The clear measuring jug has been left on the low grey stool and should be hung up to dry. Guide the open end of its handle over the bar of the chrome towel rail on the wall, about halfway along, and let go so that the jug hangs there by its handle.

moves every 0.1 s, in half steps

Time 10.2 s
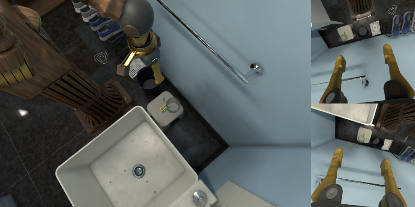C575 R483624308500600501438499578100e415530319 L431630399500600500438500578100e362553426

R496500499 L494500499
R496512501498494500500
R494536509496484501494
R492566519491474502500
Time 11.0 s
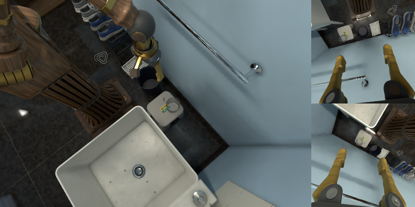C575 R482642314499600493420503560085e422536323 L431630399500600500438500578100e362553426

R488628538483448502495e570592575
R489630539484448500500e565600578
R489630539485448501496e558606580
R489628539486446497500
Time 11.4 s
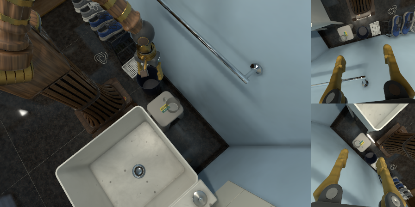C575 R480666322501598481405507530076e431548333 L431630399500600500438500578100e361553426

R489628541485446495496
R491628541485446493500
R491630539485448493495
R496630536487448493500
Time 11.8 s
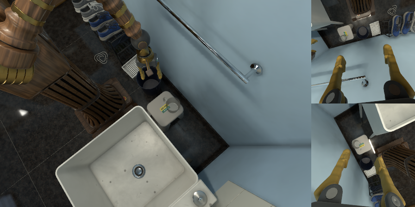C575 R480688329511596474401511499067e436564345 L431630399500600500438500578100e362553426

R502632529488448491496
R510632519488448491500
R516634510488450489496
R525632499488452489500
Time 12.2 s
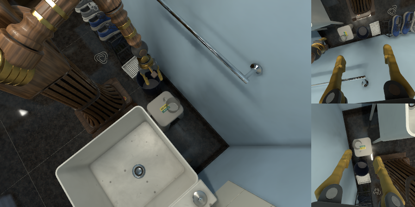C575 R481710332522593472406514470059e437585355 L431630399500600500438500578100e362553426

R533628491490454490497
R536618483492460490500
R537604480494464490500
R533584479494472490500
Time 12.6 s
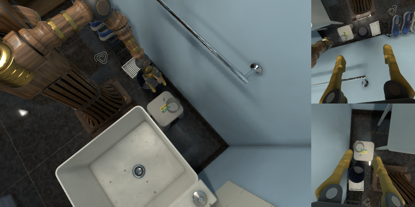C575 R487730330532591474415515449056e437608356 L431630399500600500438500578100e361553426

R529564482495478493500
R519540486497484493500
hold
hold
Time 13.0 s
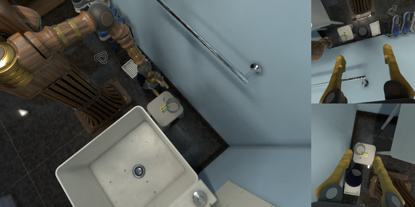C575 R490737328537590475420517442056e436619355 L431630399500600500438500578100e361553426

hold
R498498498
hold
hold
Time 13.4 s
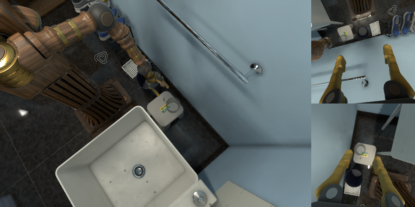C575 R491737328538589475421517441056e436619355 L431630399500600500438500578100e362553426

R497502497 L497502497
R497508497e504526491 L497510497e520538502
R497518497e504536491 L497520497e520548502
R498528498e504546491 L497530497e520558502
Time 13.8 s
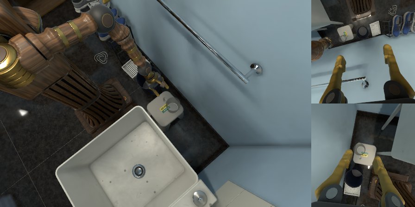C575 R491739328538589475421517442056e436621355 L431632399500600500438500578100e362554426

R498536500e504554491 L497536497e518566504
R496546499e504564491 L497544497e520574504
R496554499e502572490 L497554497e520580504
R497562497e503580488 L497562497e521584505
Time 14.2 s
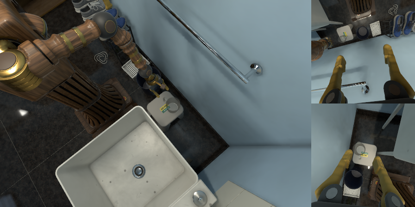C575 R491747328538589475421517442056e436628355 L431640398500600500438500578100e362561426

R498562498e503580488 L498564498e522584503
R497560497e503578488 L497562497e520582502
R498554498e504572491 L497556497e518580502
R496554499e504572491 L496556499e518582504
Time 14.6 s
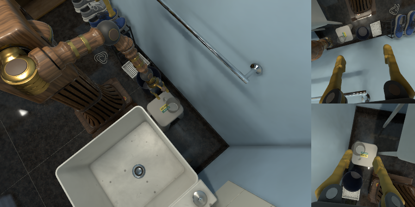C575 R491757328538589475421517442056e436638354 L431650398500600500438500578100e362571426

R496554499e504572491 L496556499e518582504
R496552499e504570491 L496552499e518582504
R497554497e504570491 L497552497e518582504
R497554497e504572491 L497554497e518582504
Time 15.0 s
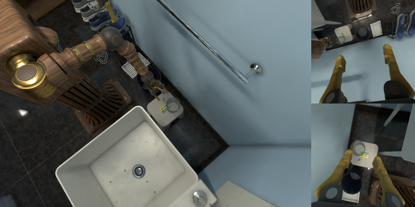C575 R491766328538589475421517442056e436648354 L431659399500600500438500578100e362580426

R497554497e505570489 L497554497e518582504
R498554500e505572489 L497556497e518582504
R498554500e505570489 L497554497e518580504
R498552500e504568491 L497552497e518580504
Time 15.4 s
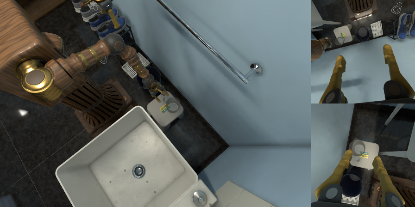C575 R491775328538589475421517442056e436657354 L431669398500600500438500578100e362589426

R497554497e505570489 L498554498e518580504
R497554497e504570491 L498554498e518580504
R497552497e504570491 L496554499e518580504
R496554499e504570491 L496556499e518580504
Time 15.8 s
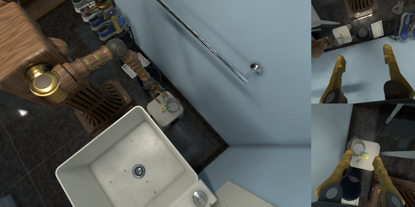C575 R491784328538589475421517442056e436666354 L431678398500600500438500578100e362598426

R496552499e504568491 L496554499e516578503
R496552499e504568491 L497552497e516578503
R498552498e504570491 L497554497e516578503
R498552498e504568491 L497552497e516578503
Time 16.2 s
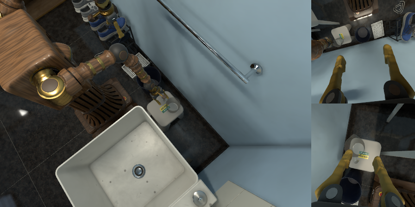C575 R491793328538589475421517442056e436675354 L431687398500600500438500578100e362607426

R498552500e504570491 L497554497e516578503
R496554499e504570491 L498552498e516578503
R496552499e504570491 L498552498e518578504
R496552499e502568490 L497552497e518576504
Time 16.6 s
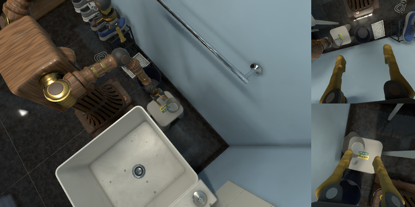C575 R491802328538589475421517442056e436684354 L431696398500600500438500578100e362616426

R498548498e504564491 L496550499e516574503
R498548500e504566491 L496550499e516574503
R497550497e504566491 L496550499e516576503
R496552499e504568491 L498552498e516576503
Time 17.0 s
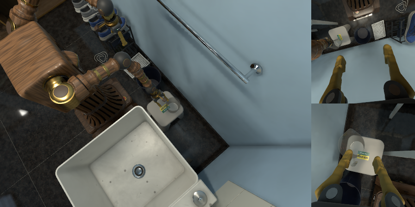C575 R491811328538589475421517442056e436692354 L431704399500600500438500578100e362625426

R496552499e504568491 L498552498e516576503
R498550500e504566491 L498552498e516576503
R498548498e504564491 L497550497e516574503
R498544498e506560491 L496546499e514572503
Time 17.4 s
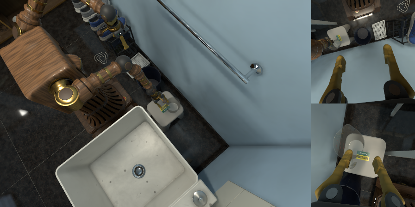C575 R491819328538589475421517441056e436701354 L431713398500600500438500578100e363634426

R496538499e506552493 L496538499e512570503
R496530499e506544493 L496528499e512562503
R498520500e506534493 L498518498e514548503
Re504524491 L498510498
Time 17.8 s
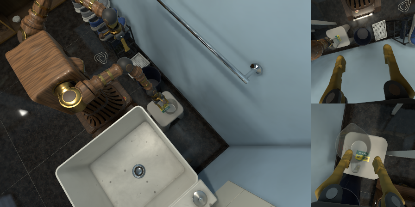C575 R491824328538589475421517442056e436707355 L431717399500600500438500578100e362641426

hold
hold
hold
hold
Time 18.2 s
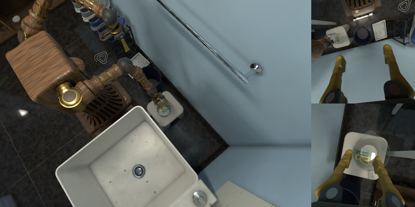C575 R491825328538589475421517442056e436707355 L431718398500600500438500578100e362641426

R496498499
R494498499500502500500
R479500493502508500500
R463504490505516503500
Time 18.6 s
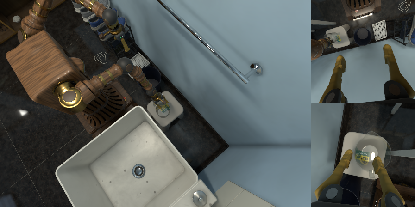C575 R489825328537589475419517443056e436707355 L431718398500600500438500578100e362641426

R442508483509524504500
R431512479511530506493
R434528473509530506500
R449544470509528506489
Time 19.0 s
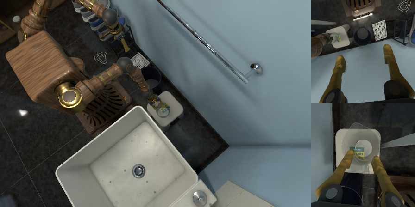C575 R480828325530592474411517458046e436706355 L431718398500600500438500578100e362641426

R475562472505518503500
R497568475504510501495
R510564482
R513562480
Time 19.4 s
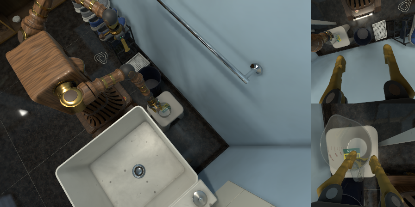C575 R479839321527593474408517464036e437715350 L431718398500600500438500578100e362641426

R508530490
hold
R500502498
R498498498500500500464
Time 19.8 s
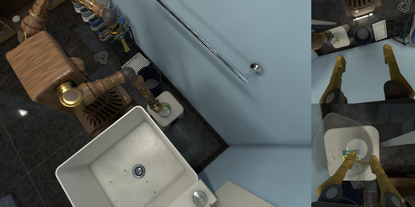C575 R480841320528593474408518464036e437720347 L431718399500600500438500578100e362641426

hold
hold
hold
hold
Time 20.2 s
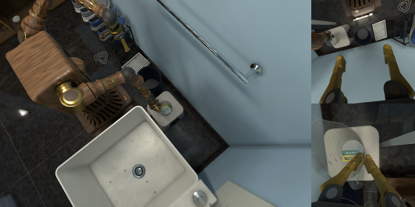C575 R480841320528593474408517464004e438720347 L431718398500600500438500578100e362641426

hold
hold
hold
hold
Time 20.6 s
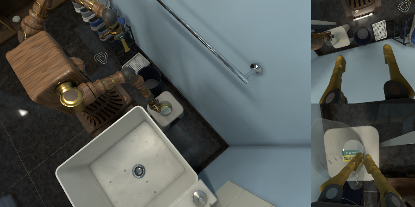C575 R480841320527593474408517464003e438720347 L431718398500600500438500578100e362641426

R496496499
R496494499
hold
hold
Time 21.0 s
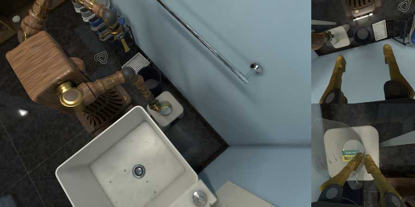C575 R480841320527593474408517464003e438719347 L431718398500600500438500578100e362641426

hold
hold
R498488500e499502494 L496490499e516512503
R498472500e499488494 L496474499e516498503
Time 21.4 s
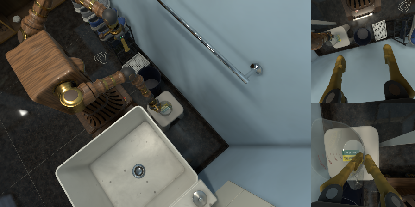C575 R480841320527593474408517464003e438719347 L431718398500600500438500578100e362641426

R498454500e501468494 L497456497e514480503
R498438500e503452497 L497440497e514468501
R498430500e503446497 L497434497e512464501
R498434500e501448496 L497436497e514464501
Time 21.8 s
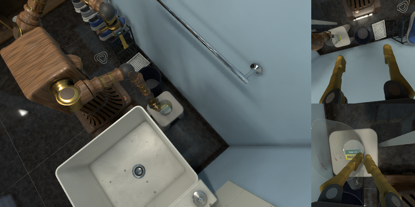C575 R480833320528593474408517464003e438711348 L431710398500600500438500578100e362633426

R496438499e501452494 L496440499e516466503
R497442497e499456494 L498442500e516466503
R497444497e500458492 L498444500e518468504
R498442498e500456492 L497444497e516466503
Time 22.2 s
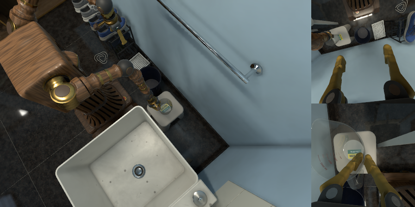C575 R480822320527593474408517464003e438701348 L431699399500600500438500578100e362624426

R498448500e500462490 L497450497e518468504
R498458500e497472487 L497460497e520476504
hold
hold
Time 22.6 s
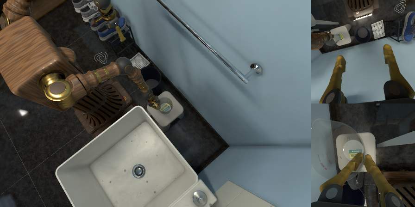C575 R480816320527593474408517464003e438694347 L431693398500600500438500578100e362616426

hold
hold
hold
R497470503502506500500
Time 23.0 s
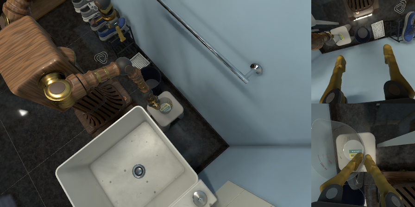C575 R480816320527593474408517464003e438694347 L431693398500600500438500578100e362616426

R499444506504514501500
R501410513507524504500
R499390512509532506500
R500374516511538506500
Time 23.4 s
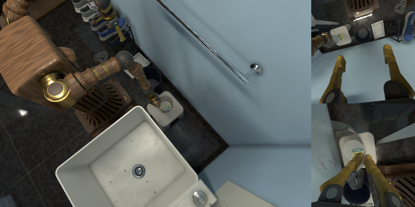C575 R480805321523594474405517474003e442682348 L431693398500600500438500578100e362616426

R500362518511540506500
R500356520510542508500
R500352520510544508500
R500352520512544509500e504374472
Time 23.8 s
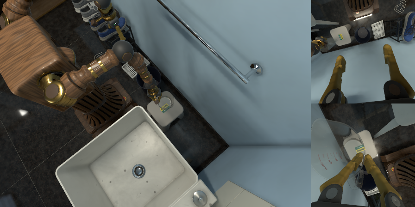C575 R480780325513596476401513501003e447657345 L431693398500600500438500578100e362616426

R502352519512544509500e496384471
R502352521512544509500e486388470
R502352521510544508500
R502350519511544506500
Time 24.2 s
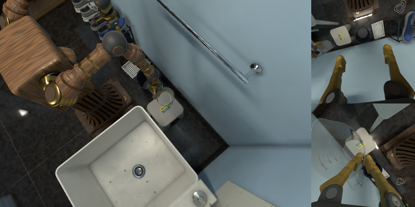C575 R481756329503598481404508526003e444635339 L431693398500600500438500578100e362616426

R502350519511542506500
R502350519511542506500
R502352519511542506500
R502352521512544503500
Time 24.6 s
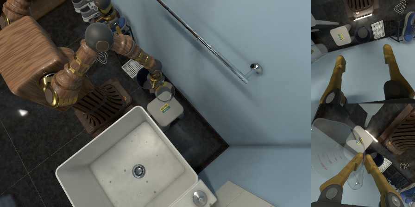C575 R482732332495599487412502548003e437617333 L431693398500600500438500578100e362616426

R504352521512544501500
R504350521513544497500
R504352521513542497500
R504352521513542495500e453460498
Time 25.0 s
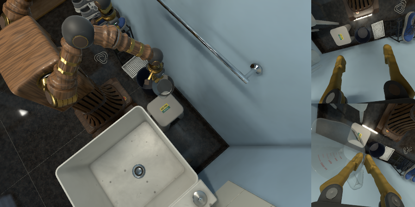C575 R482708336494600496427499568003e427604328 L431693398500600500438500578100e362616426

R504352521513542497500e456468503
R504352519513542497500e460476506
R504352519513542497500
R504354521513542495500
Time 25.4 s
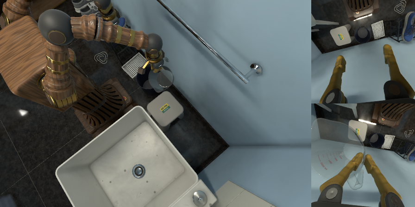C575 R484685340496600505446494584003e416596326 L431693398500600500438500578100e362616426

R505354522513544495500
R507354522513544495500
R509354523513544495500
R513356525513546495500
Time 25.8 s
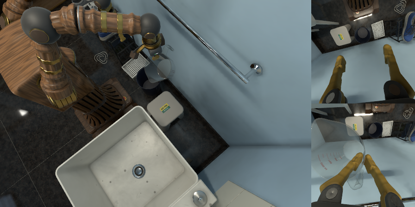C575 R485661344501599512468489594003e408592324 L431693398500600500438500578100e362616426

R518360529511546494500
R522372529512544492500
R527390528510540492500
R527416526510534492500
